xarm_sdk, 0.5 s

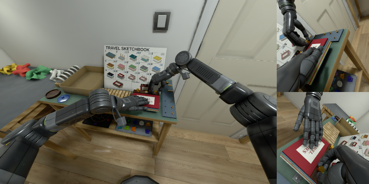R 590 -69 878, -1 5 -100, -4 100 5, 10, tips 15 35 124, 24 61 125, 6 60 125, -10 40 64, -21 39 58. L 453 55 832, 9 -8 -99, -67 73 -12, 30, tips 56 -104 75, 27 -143 96, 4 -154 102, -18 -145 98, -40 -123 85. Base. Head 4 33. Camera 171 6 1258, 73 6 -68, 7 -100 -1
right.set_servo_cartesian([590.1, -68.8, 877.8, 177.1, -0.3, -177.4])
right.set_gripper_position(92)
right.move_thumb(14.7, 35.3, 124.1)
right.move_index(23.6, 61.1, 125.2)
right.move_middle(5.7, 60.4, 125.1)
right.move_ring(-9.7, 40.2, 63.8)
right.move_little(-21.0, 38.9, 57.6)
left.set_servo_cartesian([453.3, 55.0, 831.6, -173.2, 0.6, -137.4])
left.set_gripper_position(265)
left.move_thumb(55.9, -103.5, 74.9)
left.move_index(27.1, -143.3, 96.5)
left.move_middle(4.1, -153.7, 101.6)
left.move_ring(-18.0, -145.0, 97.6)
left.move_little(-39.7, -122.7, 85.0)
base.move(0.0, 0.0, 0.0)
head.move(3.9, 32.7)

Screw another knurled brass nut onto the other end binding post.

right.set_servo_cartesian([590.0, -68.6, 877.6, 178.3, -2.1, -221.7])
right.set_gripper_position(0)
right.move_thumb(17.9, 57.5, 115.5)
right.move_index(21.6, 49.1, 121.2)
right.move_middle(5.3, 50.1, 120.8)
right.move_ring(-9.7, 40.3, 59.2)
right.move_little(-20.0, 39.9, 54.6)
left.set_servo_cartesian([451.3, 57.6, 821.6, -177.0, 0.1, -137.3])
left.set_gripper_position(130)
left.move_thumb(56.0, -103.9, 75.2)
left.move_index(27.2, -143.2, 96.5)
left.move_middle(5.1, -131.7, 119.6)
left.move_ring(-17.9, -144.4, 98.2)
left.move_little(-40.0, -122.0, 85.6)
base.move(0.0, -0.1, 0.0)
